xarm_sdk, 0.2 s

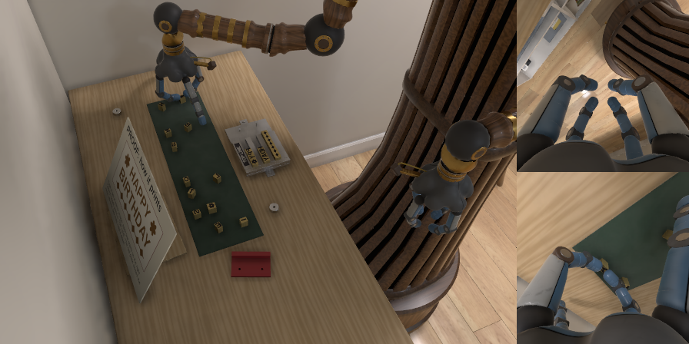R 573 -463 843, 0 0 -100, 99 13 0, 11, tips 0 -15 163, 142 0 161, 0 16 163, -141 0 162. L 177 240 874, 0 0 -100, -1 -100 0, 34, tips 0 27 179, 27 0 179, 0 -27 178, -27 0 179. Base. Camera 826 638 1844, -27 -57 -78, -91 42 0
right.set_servo_cartesian([572.7, -463.4, 843.0, -179.9, 0.2, 97.2])
right.set_gripper_position(48)
right.move_thumb(0.0, -15.0, 163.2)
right.move_index(141.9, 0.3, 161.1)
right.move_middle(-0.4, 15.6, 163.4)
right.move_ring(-140.6, 0.0, 161.9)
left.set_servo_cartesian([177.0, 239.9, 874.0, 179.9, -0.1, -0.5])
left.set_gripper_position(147)
left.move_thumb(0.0, 26.9, 178.8)
left.move_index(26.5, 0.0, 178.6)
left.move_middle(0.0, -26.6, 178.5)
left.move_ring(-27.1, 0.1, 179.3)
base.move(0.0, 0.0, 0.0)

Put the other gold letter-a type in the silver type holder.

right.set_servo_cartesian([572.5, -463.3, 845.5, -179.9, 0.2, 97.2])
right.set_gripper_position(0)
right.move_thumb(0.0, -3.0, 153.5)
right.move_index(134.2, 0.3, 166.9)
right.move_middle(-0.4, -2.4, 148.7)
right.move_ring(-133.0, 0.0, 167.6)
left.set_servo_cartesian([176.8, 239.9, 874.1, 179.8, -0.1, -0.5])
left.set_gripper_position(150)
left.move_thumb(0.0, 27.1, 178.6)
left.move_index(26.7, 0.0, 178.6)
left.move_middle(0.0, -27.3, 178.8)
left.move_ring(-27.4, 0.0, 178.8)
base.move(0.1, 0.1, 0.0)
